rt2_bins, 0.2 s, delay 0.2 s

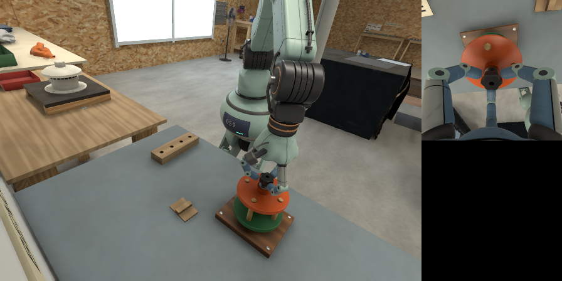R 439 332 946, -1 0 -100, -62 -79 1, 35, tips 0 -26 131, 22 12 131, -23 12 132. Base. Camera 846 460 1312, -67 -51 -55, -65 76 9

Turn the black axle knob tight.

0 128 128 127 128 128 209 185 128 127 130 128 128 129 127 129 129 128 128 128
